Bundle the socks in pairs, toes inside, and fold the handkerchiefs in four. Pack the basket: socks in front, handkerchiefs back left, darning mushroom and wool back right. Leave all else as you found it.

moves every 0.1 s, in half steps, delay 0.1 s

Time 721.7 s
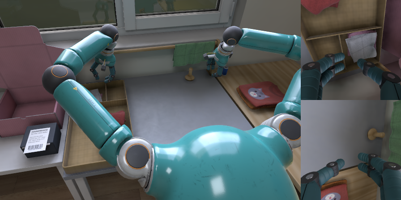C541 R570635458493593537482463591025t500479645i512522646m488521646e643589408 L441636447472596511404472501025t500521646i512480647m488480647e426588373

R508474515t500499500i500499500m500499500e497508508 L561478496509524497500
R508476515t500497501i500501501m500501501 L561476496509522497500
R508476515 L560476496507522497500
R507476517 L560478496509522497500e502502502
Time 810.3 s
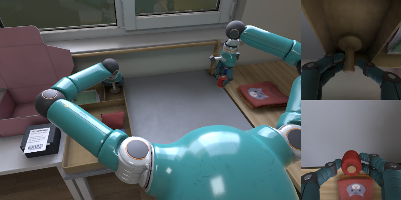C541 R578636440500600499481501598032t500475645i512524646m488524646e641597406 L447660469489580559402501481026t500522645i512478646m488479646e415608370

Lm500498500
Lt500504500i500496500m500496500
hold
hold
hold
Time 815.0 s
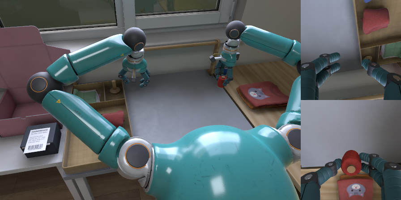C541 R578636440500600499481501598032t500475646i512524646m488524646e641596406 L480621417493594534400491504042t500530645i512471646m488471647e420588363

L505498497
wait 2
L500500500
hold
B500503503
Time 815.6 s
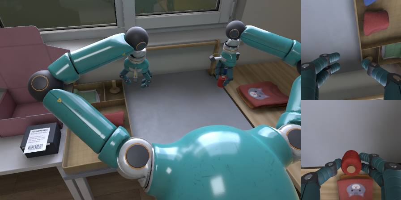C541 R578636440500600499481501598032t500475646i512524646m488524646e641596406 L481621416493594534401491505042t500530645i512471646m488471647e421587364

B501507509
B502512515
B502517521
B503521526
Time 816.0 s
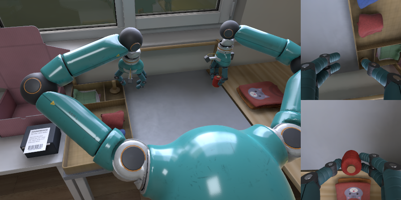C541 R570636441500600499478501598032t500475646i512524646m488524646e636596408 L474621414492594533400491502042t500530645i512471646m488471647e417587361

B503525531
B503529535
B503532539
B504534541
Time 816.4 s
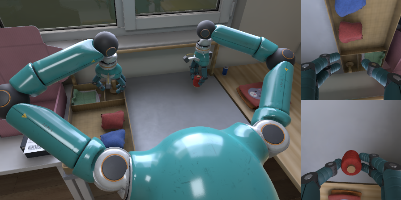C541 R546636442500600499469501595032t500475646i512524646m488524646e616596415 L453621405489594532401491492042t500530645i512471646m488471647e402587348

B504536543
B504537545
B504537546
B504536545
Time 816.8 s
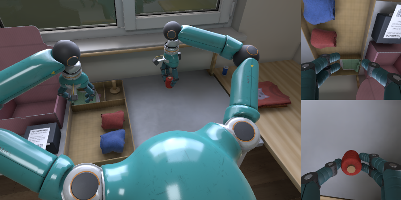C541 R513636439501600499456501590032t500475646i512524646m488524646e587596422 L426621390485594531403491479042t500530645i512471646m488471647e383587327

B503535543
B503533541
B503531538
B503528535
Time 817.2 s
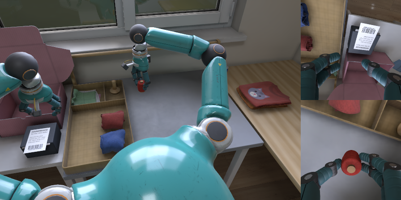C541 R482636432501600499445501583032t500475646i512524646m488524646e556596424 L402621372481594528406491466042t500530645i512471646m488471647e368587303

B503525530
L502500500 B503521526
B502516520
B502511514
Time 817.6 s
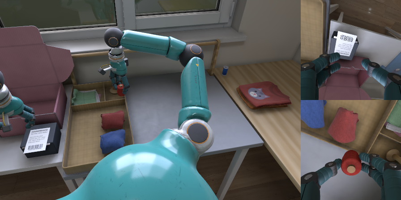C541 R461636425501600500438501578032t500475646i512524646m488524646e535596424 L387621358478594527410491458042t500530645i512471646m488471647e358587285

B501506508
hold
hold
hold
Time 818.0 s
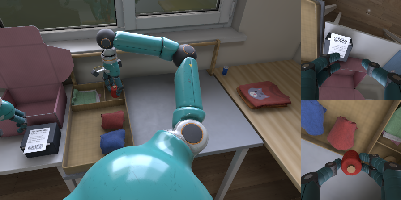C541 R457636423501600500436501577032t500475646i512524646m488524646e528596423 L384621354478594526411491456042t500530645i512471646m488471647e356587280

hold
hold
R498504512500492500500
R494508525500482500500
